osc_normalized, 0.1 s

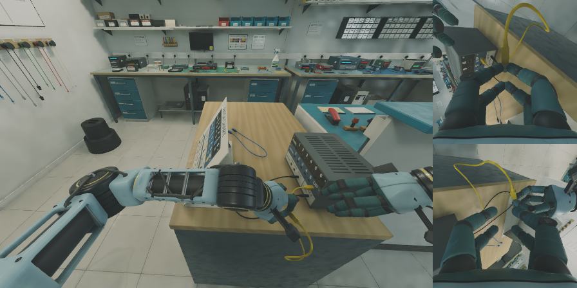R 338 -269 1037, 23 63 -74, -13 77 62, 22, tips 19 -19 131, 19 19 131, -19 19 131, -19 -20 131. L 364 -171 981, 30 -63 -71, -32 64 -70, 1, tips 19 9 130, 19 -8 130, -19 -5 130, -19 5 130. Base. Camera 139 0 1352, 80 2 -60, 2 -100 0

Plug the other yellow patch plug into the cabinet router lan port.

[-0.032, 0.001, -0.017, 0.031, 0.000, 0.106, 0.59, 0.000, 0.000, 0.000, 0.000, 0.000, 0.000, 0.000, 0.000, 0.000, 0.000, 0.000, 0.000, 0.005, -0.015, 0.004, -0.009, -0.011, 0.010, 1.00, 0.000, 0.000, 0.000, 0.000, 0.000, 0.000, 0.000, 0.000, 0.000, 0.000, 0.000, 0.000, 0.000, 0.000, 0.000]
